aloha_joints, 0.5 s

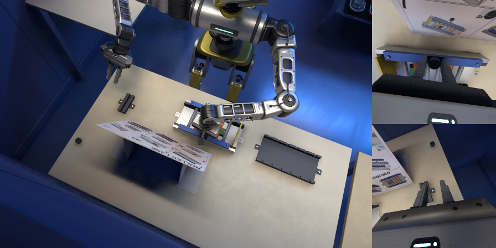R joints 108 103 -108 135 -127 61 51, 403 -403 1001, 70 -13 -70, -18 -98 0, 30. L joints 81 21 -84 86 -99 92 53, 474 59 913, 0 0 -100, -19 -98 0, 35. Torso joints 405. Base. Camera 889 117 1979, -37 -13 -92, -35 94 1
[1.412, 0.368, -1.472, 1.501, -1.723, 1.599, 0.934, 0.31, 1.887, 1.800, -1.891, 2.364, -2.218, 1.060, 0.896, 0.27, 0.405, 0.000, 0.000, 0.000]

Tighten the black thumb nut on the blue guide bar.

[1.374, 0.361, -1.419, 1.499, -1.762, 1.636, 2.007, 0.31, 1.887, 1.800, -1.891, 2.364, -2.218, 1.060, 0.896, 0.27, 0.405, 0.000, 0.000, 0.000]
